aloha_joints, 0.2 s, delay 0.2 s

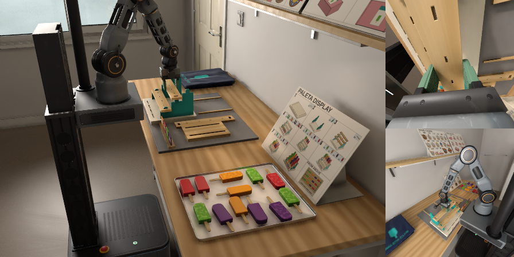R joints -28 23 130 0 27 119, 360 160 144, 0 0 -100, 100 -1 0, 51. Torso joints 579. Base. Camera 12 -1536 775, 23 86 -45, 96 -27 -1
[-0.490, 0.404, 2.272, 0.003, 0.466, 2.072, 0.54, 0.579, 0.000, 0.000, 0.000]

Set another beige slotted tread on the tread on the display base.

[-0.488, 0.427, 2.270, 0.003, 0.445, 2.070, 0.44, 0.579, 0.000, 0.000, 0.000]
